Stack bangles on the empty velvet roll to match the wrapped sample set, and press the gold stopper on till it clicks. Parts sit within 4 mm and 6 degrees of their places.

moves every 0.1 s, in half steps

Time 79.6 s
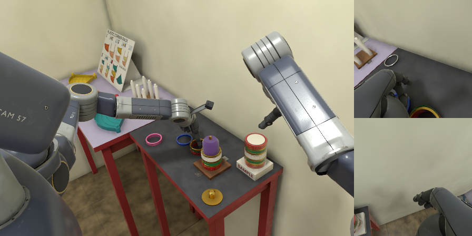C533 R552600376485593534596521484096t515488623i521606624m504606625r487607622l472604602e553573292 L500667466524597502508500400072t515511623i516396624m505453589r490459566l479461560e416592420

Lm501507479
Lm501502491
hold
hold
hold
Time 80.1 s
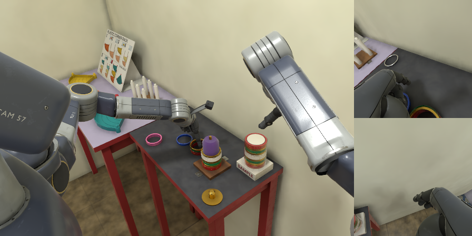C533 R552600376485593534596521484096t515488623i521606624m504606625r487607622l472604602e553573292 L500667466524597502508500400072t515512623i515395624m507456574r490459566l479461560e416592420

Lt500488502i500514502
Lt500484501i500518498
Lt500486499i500515495
Lt500491494i500512485
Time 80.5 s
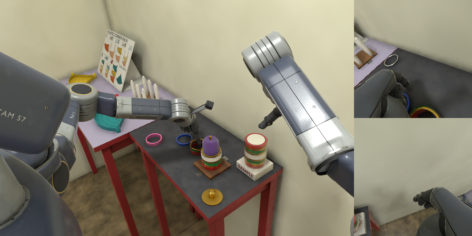C533 R552600376485593534596521484096t515488623i521606624m504606625r487607622l472604602e553573292 L500667466524597502508500400046t515496624i515414621m507456574r490459566l479461560e416592420

Lt501490488i501511486
Lt501490484i501511489
Lt501489487i501510496
Lt501488493i501510499
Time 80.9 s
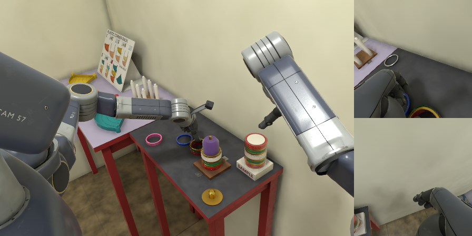C533 R552600376485593534596521484096t515488623i521606624m504606625r487607622l472604602e553573292 L500667466524597502508500400025t516483607i517428608m507456574r490459566l479461560e416592420

Lt501490498i501511500
Lt501490500i501505500
Li501504500
Lt500495500
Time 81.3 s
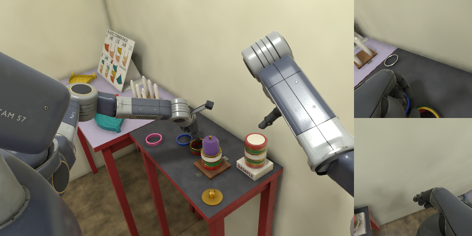C533 R552600376485593534596521484096t515488623i521606624m504606625r487607622l472604602e553573292 L500667466524597502508500400010t517471607i518436608m507456574r490459566l479461560e416592420

Lt499505499
Lt500502499i500504499m500500498r500500498l500500498
Lt500498500i499500500m499500500r500501500l500501500
Lt501498500i500501500r499500500
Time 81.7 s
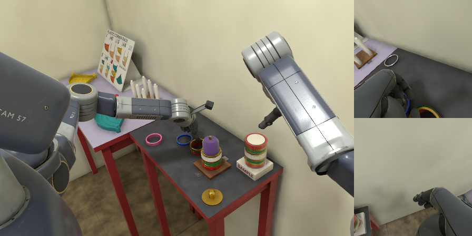C533 R552600376485593534596521484096t515488623i521606624m504606625r487607622l472604602e553573292 L500667466524597502508500400009t517471606i518439607m506456574r490460565l479461559e416592420

Li500498500m500500501r500500501l500500501
Lt500499500i500501500
Lt500497499i500503499m500500499r500500499l500499499
Lt500499500i499500500m500500501r500500501l501500500
Lt500499500i500498500
Lm500500501r500500501l500500501
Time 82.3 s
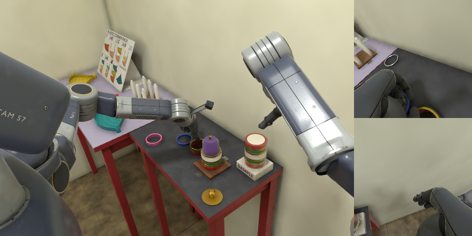C533 R552600376485593534596521484096t515488623i521606624m504606625r487607622l472604602e553573292 L500667466524597502508500400007t518469606i518438607m506456575r490460566l479461560e416592420

hold
L500506498
L500522498
L499532496
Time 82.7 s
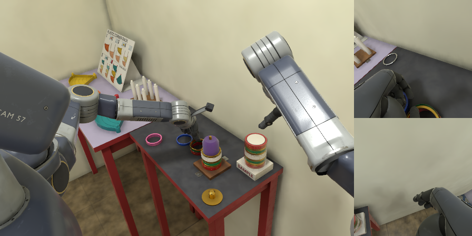C533 R552600376485593534596521484096t515488623i521606624m504606625r487607622l472604602e553573292 L500670466524597502508500400007t518469606i518437607m506456575r490460566l478461560e417593420

L499530496
L500522498t500495500i500504500
L498512498e506506499
L498504498i500504500e506502499
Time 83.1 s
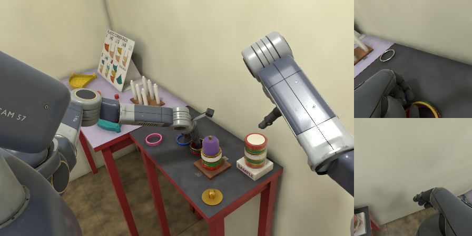C533 R552600376485593534596521484096t515488623i521606624m504606625r487607622l472604602e553573292 L500674466524597502508500400002t518465606i518440607m506457575r490460566l478461560e418596420

Li501505500e504500499
hold
Lt500499500i501505500
Lt500498500i500504500
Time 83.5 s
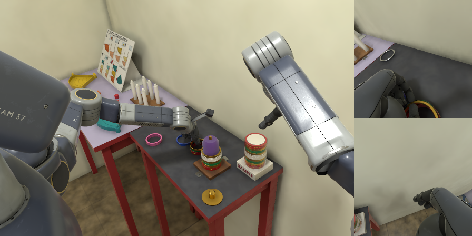C533 R553600376485593534596521484096t515488623i521606624m504606625r487607622l472604602e553573292 L500675466524597502508500400000t517463606i519446608m506457575r490460566l478461560e418596420

L500498498t500498500i500504500
L500496498t500501500i500501500
L500492498t500499498i500502498m500500499r500500499l500500499
L496484499500498500500t501496497i501504497m500500497r500500497l501500497
L490474499500496500500t501495497i501505497
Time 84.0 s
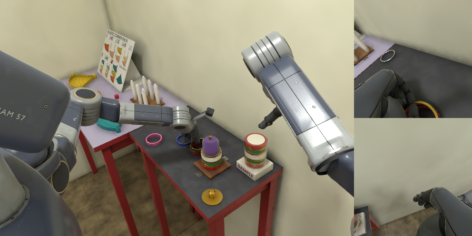C533 R552600376485593534596521484096t515488623i521606624m504606625r487607622l472604602e553573292 L500673466524597502509500400000t517463605i519447607m506457573r490460565l479461559e417595420

L484472502500494500500m500500497r500500497l501500497
L478480503500490500500t501495498i501505498m500500497r500500497l501500497
L480490503500490500500m500500497r500500497
Lm500500497r500500497l500500498
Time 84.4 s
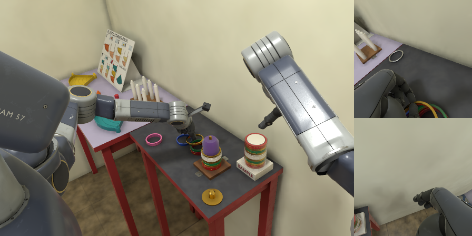C533 R552600376485593534596521484096t515488623i521606624m504606625r487607622l472604602e553573292 L496669467524597504515500401000t518463605i519448608m506456569r490460561l479461555e415593420

L496498499t501494498i501505497m500500497r500500497l500500498
hold
Lm500500497r500499498l500499498
L506500497502500502500
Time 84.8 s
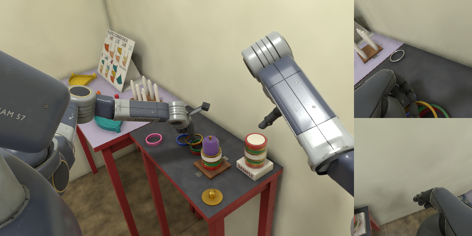C533 R552600376485593534596521484096t515488623i521606624m504606625r487607622l472604602e553573292 L495669467524597504515500401000t518462606i520448608m506456565r491460558l479460553e414593420

L516506498508500501500e528500500
L520512497510500503500t500494497m500499498r499499499l500499499e534504499
L518516497508500503500
L510516499506500501500
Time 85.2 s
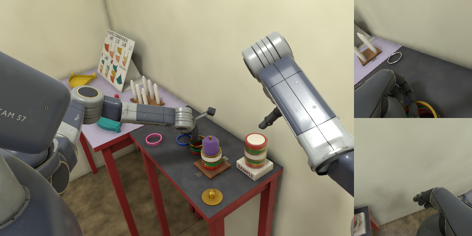C533 R553600376485593534596521484096t515488623i521606624m504606625r487607622l472604602e553573292 L499672468522597510515506401000t518462606i520448608m506455563r490459557l478459552e420594420

L504512497i500506496r500499499l500499499
L500508498t500497498i500503498
L500504498t500499500i500501500r500500501l500501500
L500502498t501501500i501499500r500501501l500501501
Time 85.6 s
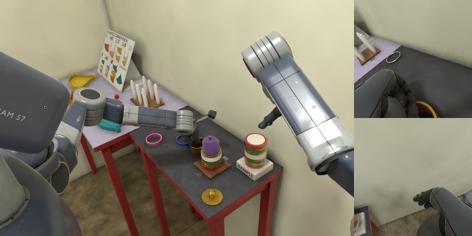C533 R552600376485593534596521484096t515488623i521606624m504606625r487607622l472604602e553573292 L499674468522597510515507401000t517463606i519447608m507455563r490458557l478459551e421596420

Lt501503500i501497500
Lt500505501i500496500
Lt500507500i500491500m500501502r500500501l501500501
Lt500504500i499493500m500501506r500500503l500500503
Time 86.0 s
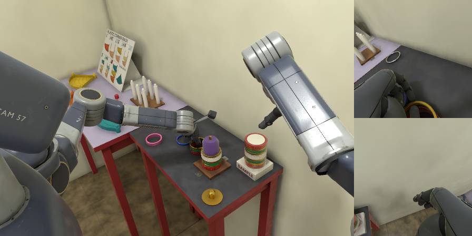C533 R552600376485593534596521484096t515488623i521606624m504606625r487607622l472604602e553573292 L500675468522597510515507401004t518467606i520442608m507456564r490459558l478459552e421596420

Lt500501500i499495500m500502507r500501503l500500503
L497488494500500498500m500500506l500501503
L495470491501500494500i499500500m500500505r500500502
L488462488504498485500r500500502l501502504
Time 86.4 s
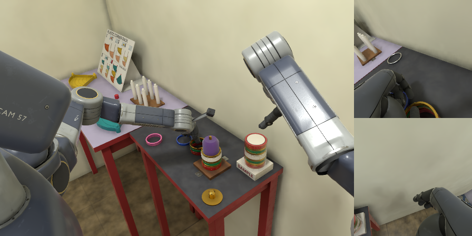C533 R553600376485593534596521484096t515488623i521606624m504606625r487607622l472604602e553573292 L499671467526596511516507401006t518468606i518437608m507457572r490460561l478460556e419595420

L481468482506498473500r500500502e445494500
L476480475507498465500m500500501r500500502e431510496
L476484473507498465500r500500502l500500501e430522492
L478486473507500465500r500500502e427534486
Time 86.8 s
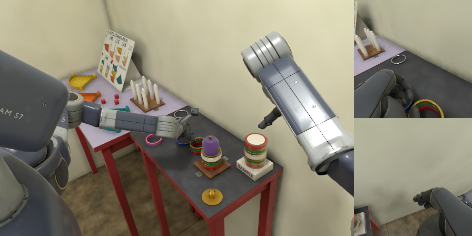C533 R552600376485593534596521484096t515488623i521606624m504606625r487607622l472604602e553573292 L495666462548586517519508402006t518468606i518438608m507457574r490460564l478461559e405596419

L478486473509500462500r500500502e426544480
L478486473509498462500e434552475
L478486475507498465500r500500501
L480488477505498467500
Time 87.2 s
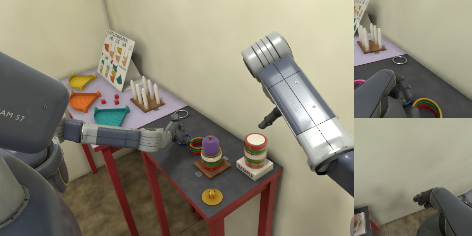C533 R552600376485593534596521484096t515488623i521606624m504606625r487607622l472604602e553573292 L491662457569569522522508403006t518468606i518438608m507457574r490460566l478461559e389607414

L485490480504500473500
L490492487504500483500e474546471
hold
L500498498502500498500
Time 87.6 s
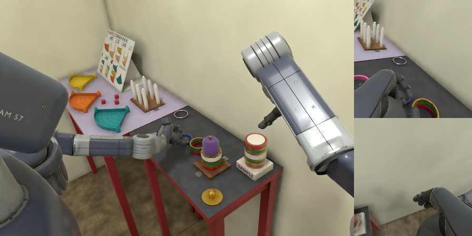C533 R552600376485593534596521484096t515488623i521606624m504606625r487607622l472604602e553573292 L490661455576561523523508403006t518468606i518438608m507457574r490460566l478461559e382616408

hold
hold
Lt500501501i499499501m500499501
L499498496t500506508i499491510m499499510
Lt500521517i499477517m498492530
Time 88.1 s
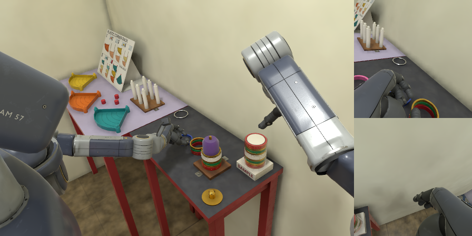C533 R552600376485593534596521484096t515488623i521606624m504606625r487607622l472604602e553573292 L490661455576561523523508403013t518472612i517431615m506457580r490460566l478461559e382616408

Lt500532516i502465514m497466546
Lt498535508i506469505m500445538
Li506484500m501449520
Lt498512498i505493499m503469504
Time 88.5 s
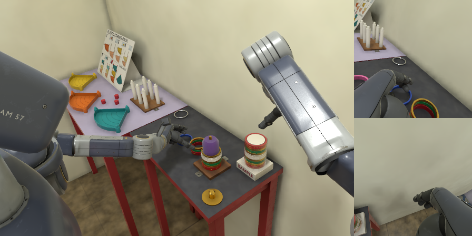C533 R552600376485593534596521484096t515488623i521606624m504606625r487607622l472604602e553573292 L490661455576561523523508403096t516510624i522396625m505402626r490460566l478461559e382616408

Lm501487500
Lm501495499
hold
L506504499t500493501i500507500m500507499
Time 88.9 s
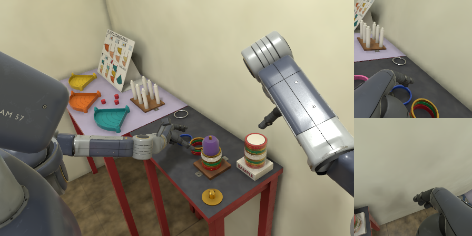C533 R552600376485593534596521484096t515488623i521606624m504606625r487607622l472604602e553573292 L490661455576561523523508403096t515512623i524396625m506394625r490460566l478461559e382616408

L523520505t500488501i500510500m500512500e524536497
L536532509t500492501i500504500e538552495
L538538509t500495500i500503500
L529534508t500495501i500503500m500502500
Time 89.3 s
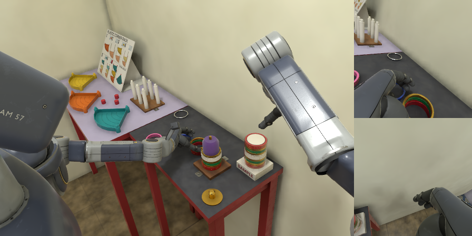C533 R553600376485593534596521484096t515488623i521606624m504606625r487607622l472604602e553573292 L497669458576561523523508403082t515502624i524405626m506405625r490460566l478461559e388624407

L521528503t500498500i500502500
L510518501
L504508499i500499500
L500500498
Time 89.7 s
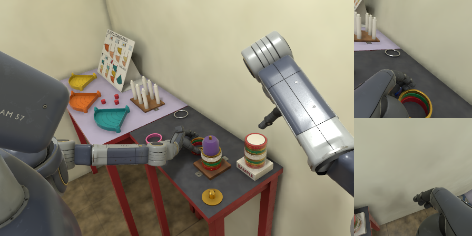C533 R552600376485593534596521484096t515488623i521606624m504606625r487607622l472604602e553573292 L499672458576561523523508403079t515500624i524406625m506406625r490460566l478461559e392628407

hold
Lt500495500i500505500m500505500
hold
Lt500495500i500505500m500505500
Li500501500m500501500
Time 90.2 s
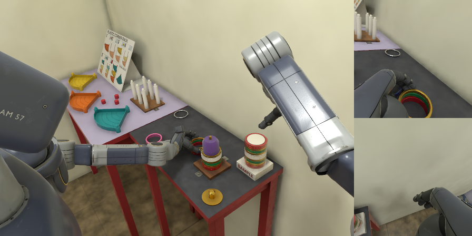C533 R552600376485593534596521484096t515488623i521606624m504606625r487607622l472604602e553573292 L499672458576561523523508403069t516495624i524411625m506411625r490460566l478461559e392628407

Lt500493500i500503500m500503500r500500499l501500499
Lt500498500i500501500m500501500r500500501l501500500
Lt500494500i500503500m500504500r500500499
Lt500501500i500501500m500501500r500500501l500500501
Li500502500m500501500
Lt499501500m500501500
hold
L500496498
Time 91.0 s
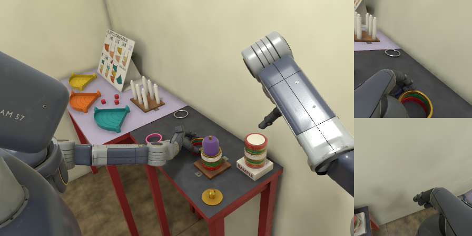C533 R552600376485593534596521484096t515488623i521606624m504606625r487607622l472604602e553573292 L499672458576561523523508403066t515494624i524413625m506413625r490460566l479461560e392628407

L500488498m500501500
L500474498t500499500e502480512
L500456498i499500500e498468516
L501436494500502500500t500498500i500499500e497460519
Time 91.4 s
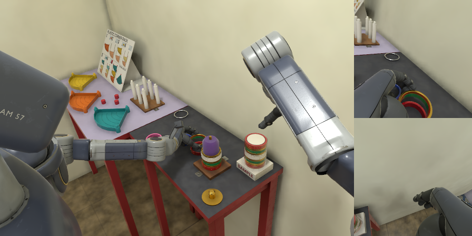C533 R552600376485593534596521484096t515488623i521606624m504606625r487607622l472604602e553573292 L499665458576561523523508403066t515494624i523413625m506413625r490460566l479461560e391624408

L503416490m500501500e493448521
L504404485500504500500e495440523
L507402479e499436522
L513410466500504500500t501498500e505442520
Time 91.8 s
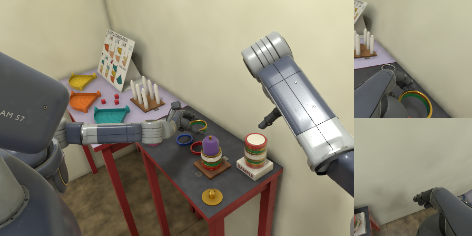C533 R552600376485593534596521484096t515488623i521606624m504606625r487607622l472604602e553573292 L501645455576561522521508403066t515494624i524413625m506413625r490460566l479461560e390612413

L522424444500506500500i500501500
L528450427
L533476417500504500500m501502500e540500512
L531494421500504500500e542508510
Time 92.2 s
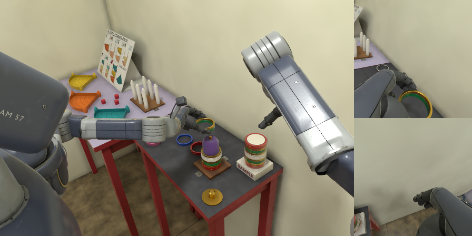C533 R552600376485593534596521484096t515488623i521606624m504606625r487607622l472604602e553573292 L507636439577561519518508402066t515493624i524413625m507413625r490460566l479461560e395607416

L523502438e538508509
L514502460500502500500e525508505
L505500481
Lm499502499
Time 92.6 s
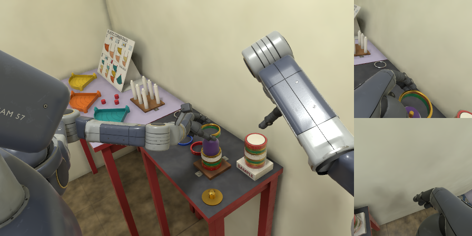C533 R552600376485593534596521484096t515488623i521606624m504606625r487607622l472604602e553573292 L510637433577561518517508402066t515494624i524413625m507413625r490460566l479461560e400609417

hold
Lt500498501
L500498498m500501500
L500506498502500498500
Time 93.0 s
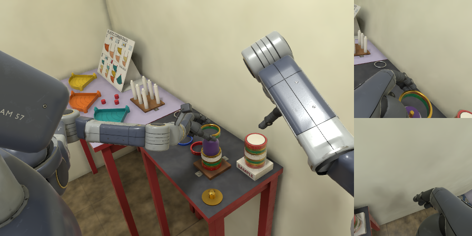C533 R552600376485593534596521484096t515488623i521606624m504606625r487607622l472604602e553573292 L510637433577561518517508402066t515494625i524413625m506413625r490460566l479461560e400609417

L500520498501500496500t500499500
L498532498501500496500t500496500i500503500m500503500r500500499l500500499
L498534498t500492500i500505500m500505500r500500497l501500498e499520494
L500532498t500489500i499506500m500506500l501500497e501516496
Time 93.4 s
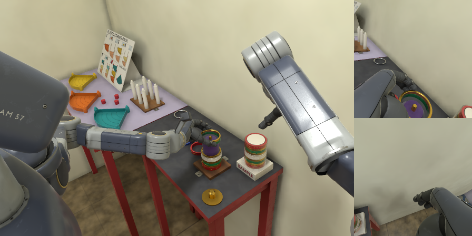C533 R552600376485593534596521484096t515488623i521606624m504606625r487607622l472604602e553573292 L510644433579559519517508402063t515493625i524416625m506414625r490460565l479461558e399614415

L500530498i499504500r500500497e503516495
L500530498t500491499r500500497l501500497e501518494
L498530498t500495499i500499500m501505499r500500497e501526490
L498528498t500497499r500500497l500500498e498534486
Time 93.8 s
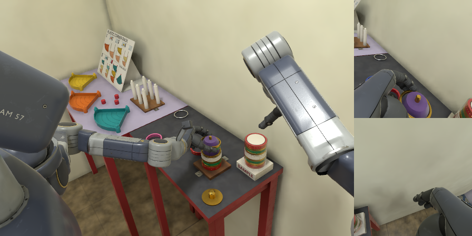C533 R552600376485593534596521484096t515488623i521606624m504606625r487607622l472604602e553573292 L510651433579559519517508402062t515492624i524418625m506413625r490460561l480461555e399618414

L500526498t500498500i500498500m501504500r500499498l500499499e498538484
L500518498t500498500i500499500m500502500r500499499e498528488
L498510498t500499500i500501500m499500500r500500501l500500501e501514494
L499506496t500500501i499501500m499498500e502504498
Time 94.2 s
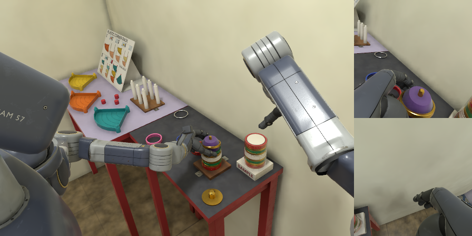C533 R552600376485593534596521484096t515488623i521606624m504606625r487607622l472604602e553573292 L510655433579559519517508402065t515493624i524414625m506413625r491460560l479461555e398624411

L499502496t500502500i499500500m500497500
Lt500503500i499499500m500496500
Lt500506500i500492500m500493500r500500501l501500501
Lm500496500r500500502l500500502
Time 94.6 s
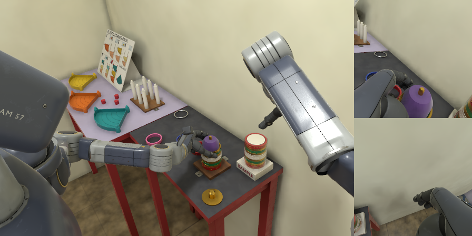C533 R552600376485593534596521484096t515488623i521606624m504606625r487607622l472604602e553573292 L510655433579559518517508402075t515498625i524409626m506407626r491460562l479461556e398624411

Lr499499503
L490496497i500499500r499499503l500500502
L471492494r500500502l500500502
L447490497500502502500r500500502e449482493
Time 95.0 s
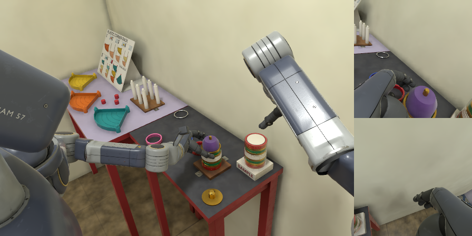C533 R553600376485593534596521484096t515488623i521606624m504606625r487607622l472604602e553573292 L506654432579559518517508402079t515500625i524406625m506406626r490460565l478461558e395624410

L428494508499504506500l500500502e428468488
L430504530499506508500r500500501e431460486
L454520557499506508500e454462492
L475532576499506506500e480470501
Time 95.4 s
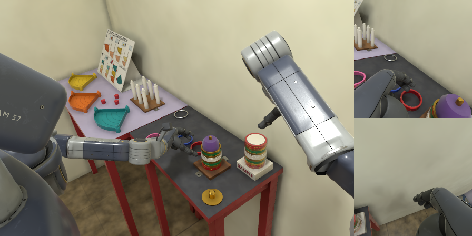C533 R552600376485593534596521484096t515488623i521606624m504606625r487607622l472604602e553573292 L493657441576564515512508401079t515500625i524406625m506406626r490460566l478461560e382616407

L485536581497504507500e497474508
L486530573499504506500e508478511
L489520552501504504500
L492512529501502504500
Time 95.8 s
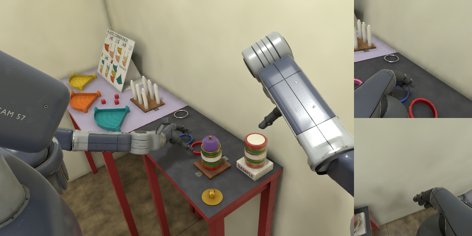C533 R552600376485593534596521484096t515488623i521606624m504606625r487607622l472604602e553573292 L491664455574566512509508401079t515500625i524406625m506406626r490460566l478461560e381612409

L495504511
L500498500
hold
L500498498
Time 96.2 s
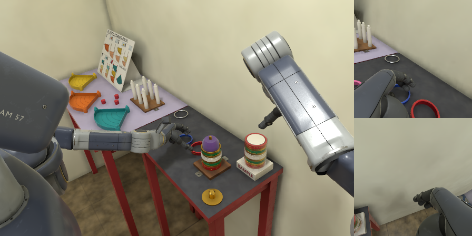C533 R552600376485593534596521484096t515488623i521606624m504606625r487607622l472604602e553573292 L490664456573567512509508401079t515500625i524406625m506406626r490460566l478461560e382611409

L508506499
L524520501
L536530501
L539536503
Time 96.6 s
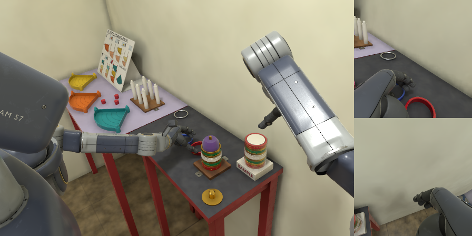C533 R552600376485593534596521484096t515488623i521606624m504606625r487607622l472604602e553573292 L496669457573567512509508401079t515500625i524406625m506406626r490460566l478461560e386615410

L533534503e539528505
L522528501e529522502
L512520498e516516500
hold
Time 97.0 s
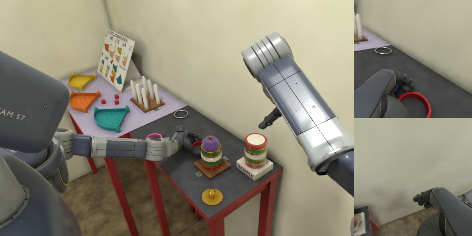C533 R552600376485593534596521484096t515488623i521606624m504606625r487607622l472604602e553573292 L500675458573567512509508401079t515500625i524406625m506406626r490460566l478461560e392621410

hold
hold
Lt500496500i500505500m501505500
hold
Li500504500m500505500
